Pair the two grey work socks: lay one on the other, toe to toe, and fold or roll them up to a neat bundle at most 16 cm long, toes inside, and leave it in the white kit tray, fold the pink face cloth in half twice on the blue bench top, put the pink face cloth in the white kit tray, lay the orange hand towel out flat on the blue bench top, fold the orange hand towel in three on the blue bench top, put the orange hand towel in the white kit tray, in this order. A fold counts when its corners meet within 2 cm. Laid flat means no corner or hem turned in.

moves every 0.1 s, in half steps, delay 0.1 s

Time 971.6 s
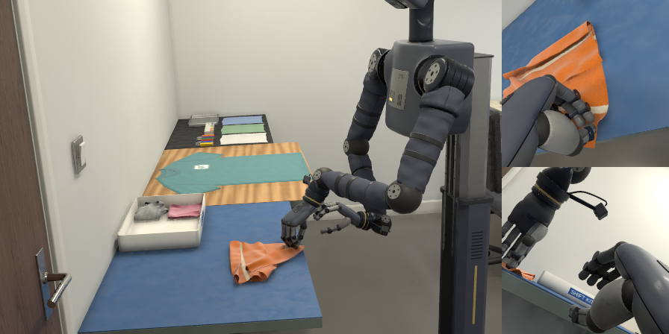C515 R549682726408534479466406498037t515521624i521573626m504572626r488573622l472574609e590633793 L526684694504600502595496529001t516458622i521444624m504442624r488444622l472443609e595630634

Lt500500501i500499501m500500501
Lt500501501
Lt500502501l500501500
Lt500502501r500502500l500502500
L503508499t500503501i500498501
L508508502
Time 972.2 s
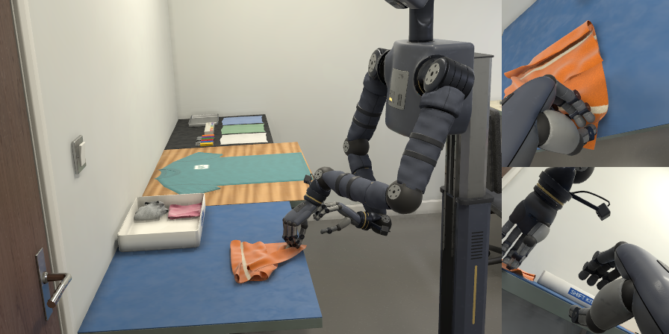C515 R549682726408534479466406498037t515521624i521573626m504572626r488573622l472574609e590633793 L526683694504600501595496530002t516461623i521444624m504442624r488446622l472444609e595630635

L514508504t500502501
L517508503
L515508502
hold
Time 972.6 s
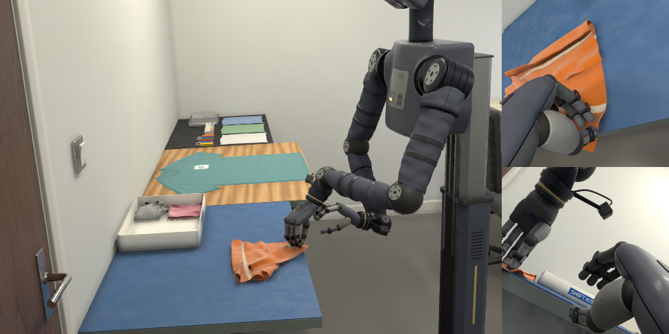C515 R549682726408534479466406498037t515521624i521573626m504572626r488573622l472574609e590633793 L528683695504600501595496530005t515463624i521443624m504442625r488447622l472445609e596631635

Lr500501500l500501500
hold
hold
R497500494 L502488497
R495502488500502500500e509506493 L502470492
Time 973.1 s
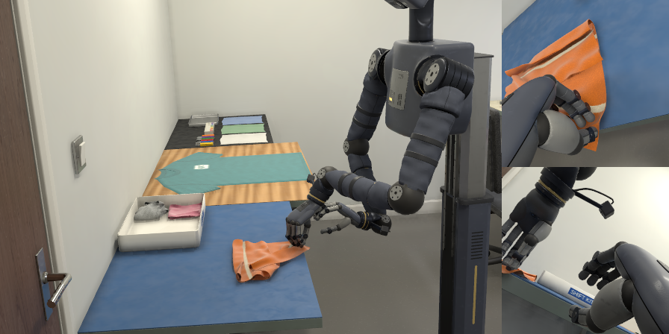C515 R549682726408534479466406498037t515521624i521573626m504572626r488573622l472574609e590633792 L529682695504600501595496530006t515463624i521442625m504442625r488448622l472445609e596631634

R495502481e514508487 L496456484502502501500t500504500i500498501m500497501r500494499l500493500
R496504475e514510480 L494454471502506504500
R497504473501502503500 L493462464501506505500i500498500r500494500l500493500
L497482477501504503500r500496501
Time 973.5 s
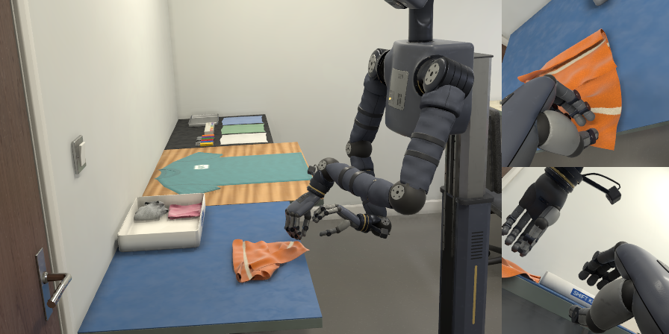C515 R548682721408533480467406498037t515521624i521573626m504572626r488573622l472574609e593635788 L528673690502600502596498527011t515466624i521440626m504440625r488442621l472439609e596629628

R500502496 L500496493
Ll501499500
hold
hold
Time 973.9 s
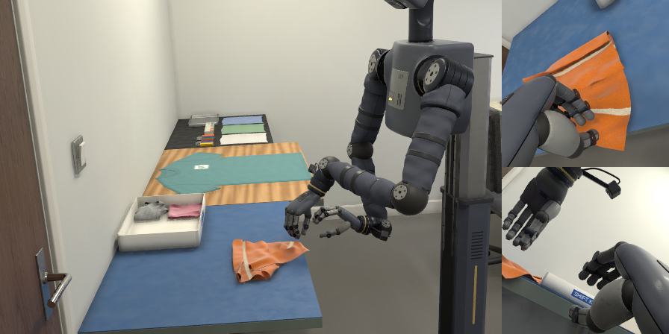C515 R548683721408533480467406498037t515521624i521573626m504572626r488573622l472574609e593635788 L528673689502600502596498526012t515467624i521440625m504439626r488440622l473437609e596628627

hold
R498502487 L498488480501504503500
R498504476499502502500 L494476459503508506500
R496506463501504503500 L491464437504512509500
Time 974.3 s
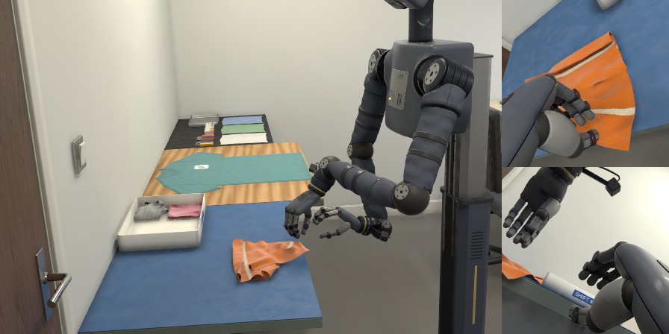C515 R547683718407532481467405498037t515521624i521573626m504572626r488573622l472574609e593636785 L527670685499600503597500523012t515467624i521440625m504439626r488440622l473437609e598627622

R497510454501504503500 L491458421506514510500
R495510449 L489456412506516510500e529450408
R494508450500504500500 L487460411506516510500e530442409
R493506457500504500500 L488470414506518510500
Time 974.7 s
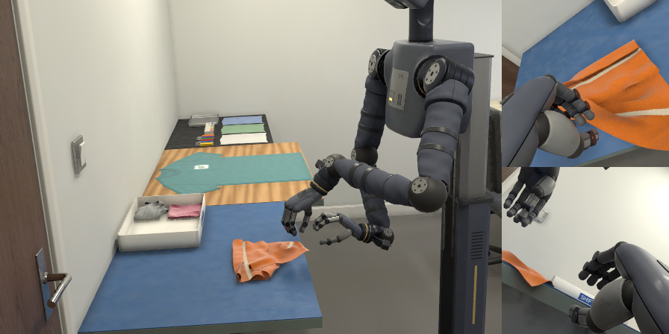C515 R546685708406531484469405499037t515521624i521573626m504572626r488573622l472574609e595638773 L524661666492599507599507512012t515467624i521440625m504439626r488440622l473437609e604617603

R495506460500504500500 L488484417507518509500
R496504463500504500500 L490492418508518507500
R497502466500504500500 L491498416508520507500
R494502466500504500500 L489500415508520507500
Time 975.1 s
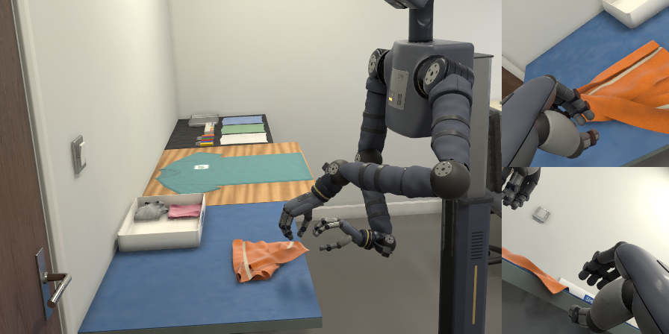C515 R545686699406530487469405500037t515521624i521573626m504572626r488573622l472574609e597639762 L522659648488598513599513498012t515467624i521440625m504439626r488440622l473437609e613604588

R494502466 L489500420506520506500
R496502472500502500500 L490500429506516506500
R496502479500504500500e515498470 L493498445504512505500
R500502488e514500485 L497500470503506502500
